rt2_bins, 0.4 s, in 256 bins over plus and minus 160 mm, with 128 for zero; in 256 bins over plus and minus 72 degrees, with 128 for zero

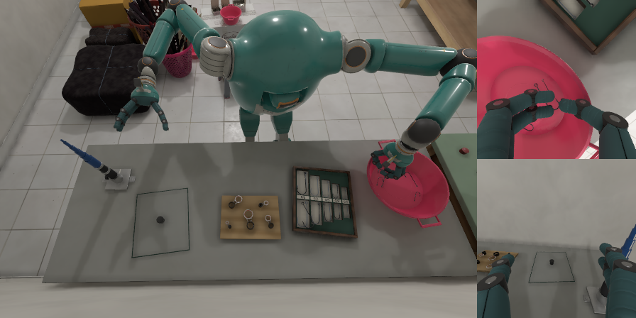R 266 -501 985, 99 -6 -14, -4 -99 12, 126, tips 0 -75 146, 12 74 147, -12 74 147. L 438 344 813, 10 3 -99, -89 -45 -10, 5, tips 0 12 129, 12 -11 130, -12 -11 130. Base. Camera 700 -221 1567, -43 4 -90, 10 99 -1

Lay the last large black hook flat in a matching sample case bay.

0 128 128 128 128 128 128 0 128 128 128 128 128 128 128 128 128 127 170 102 126 135 173 243 128 128 128 128 128 128 128 128 128 128 128 128
